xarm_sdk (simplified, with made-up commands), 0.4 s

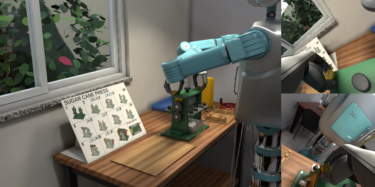R 397 -74 232, 0 0 -100, -97 25 0, 23, tips 15 28 124, 21 65 125, 4 66 124. L 461 77 233, 0 0 -100, -92 -38 0, 23, tips 15 -27 123, 20 -65 124, 4 -64 124. Base. Camera -343 1433 647, 58 -77 -26, -80 -60 -2
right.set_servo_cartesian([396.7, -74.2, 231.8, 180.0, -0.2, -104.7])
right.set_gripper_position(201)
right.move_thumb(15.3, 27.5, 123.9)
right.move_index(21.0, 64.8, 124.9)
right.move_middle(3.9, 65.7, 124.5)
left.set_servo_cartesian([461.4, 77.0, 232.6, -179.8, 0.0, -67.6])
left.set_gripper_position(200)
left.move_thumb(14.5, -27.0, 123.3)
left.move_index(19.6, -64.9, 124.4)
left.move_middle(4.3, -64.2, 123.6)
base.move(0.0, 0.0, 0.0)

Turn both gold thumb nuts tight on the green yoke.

right.set_servo_cartesian([397.2, -74.4, 231.8, 180.4, -0.4, -123.0])
right.set_gripper_position(62)
right.move_thumb(18.4, 61.0, 110.8)
right.move_index(20.0, 42.8, 116.9)
right.move_middle(4.9, 54.7, 120.5)
left.set_servo_cartesian([462.6, 76.9, 232.6, -179.8, -0.1, -85.8])
left.set_gripper_position(58)
left.move_thumb(20.7, -68.6, 103.4)
left.move_index(20.2, -36.7, 112.5)
left.move_middle(4.3, -50.3, 118.6)
base.move(0.0, 0.1, 0.0)
